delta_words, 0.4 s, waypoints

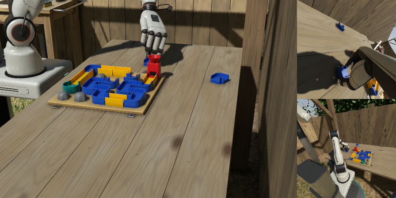R 10 514 1549, -22 97 -9, 37 0 -93, 29, tips 21 31 177, 21 102 178, 9 61 105, -14 57 94, -30 55 84. Base. Camera 545, 0 42 91, 100 1 0

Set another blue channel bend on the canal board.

R left 16 up 52 near 27 ccw 1 close 16t501512498i502487498m500500494r500500496l501501495 B500500500
